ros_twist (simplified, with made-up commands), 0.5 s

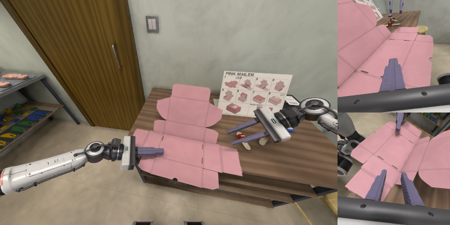R 439 -277 793, 4 75 -67, 97 14 22, 38. L 410 37 721, 20 -91 -36, -98 -21 0, 0. Base. Head 0 43. Camera 153 0 1207, 73 0 -68, 0 -100 0

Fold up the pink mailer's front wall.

right_twist: {linear: {x: -0.030, y: 0.078, z: -0.010}, angular: {x: -0.47, y: -0.56, z: 1.33}}
right_gripper: {position: 0.128}
left_twist: {linear: {x: -0.172, y: 0.063, z: 0.007}, angular: {x: 0.15, y: 0.05, z: 0.16}}
left_gripper: {position: 0.000}
cmd_vel: {linear: {x: 0.000, y: 0.000}, angular: {z: 0.000}}
head: {pan: 0.00, tilt: 0.00}
